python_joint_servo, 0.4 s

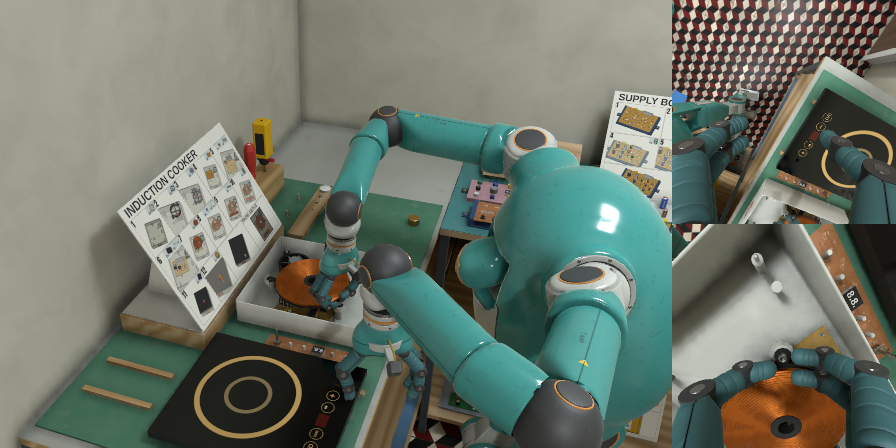R joints 92 49 -80 108 -95 78 -142, 434 -75 56, 5 5 -100, 75 66 7, 13, tips 0 -16 129, 12 15 131, -12 14 130. L joints 87 94 -58 129 -72 92 68, 341 292 198, -1 0 -100, 98 18 -1, 78, tips 0 48 146, 12 -47 147, -12 -47 147. Torso joints 469. Base. Camera 366 1004 976, 5 -83 -55, -100 -7 1
right.servo_j([1.610, 0.850, -1.392, 1.890, -1.656, 1.356, -2.472])
right.gripper.move(0.013)
right.move_thumb(0.000, -0.016, 0.129)
right.move_index(0.012, 0.015, 0.131)
right.move_middle(-0.012, 0.014, 0.130)
left.servo_j([1.516, 1.637, -1.021, 2.251, -1.249, 1.601, 1.188])
left.gripper.move(0.078)
left.move_thumb(0.000, 0.048, 0.146)
left.move_index(0.012, -0.047, 0.147)
left.move_middle(-0.012, -0.047, 0.147)
torso.move(0.469)
base.move(0.000, 0.000, 0.000)

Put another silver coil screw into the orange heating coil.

right.servo_j([1.625, 0.865, -1.378, 1.897, -1.633, 1.372, -2.479])
right.move_thumb(0.000, -0.016, 0.130)
left.move_thumb(0.000, 0.049, 0.146)
left.move_middle(-0.012, -0.048, 0.147)
